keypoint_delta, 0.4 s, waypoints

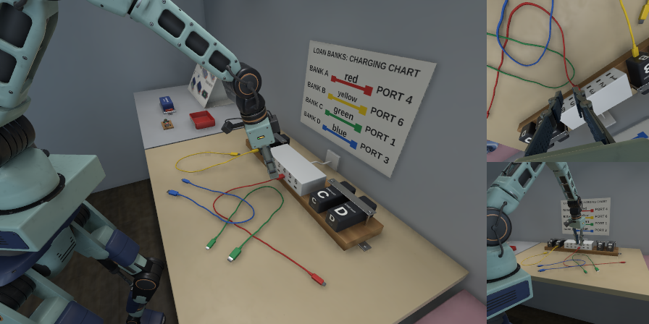R 74 412 568, 28 95 12, -8 -10 99, 26. Base. Camera 1368, -1 56 83, 100 3 0

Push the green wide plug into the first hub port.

R489494465453509479504504487
